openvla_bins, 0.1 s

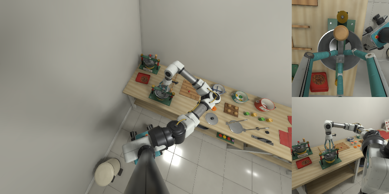R 191 -79 1003, 1 40 92, -77 58 -25, 21, tips 0 -14 200, 12 8 200, -20 11 200. Camera 1891, 0 -40 -92

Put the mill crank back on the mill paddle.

128 128 128 128 128 128 10 128 128 128 128 128 128 128 128 128
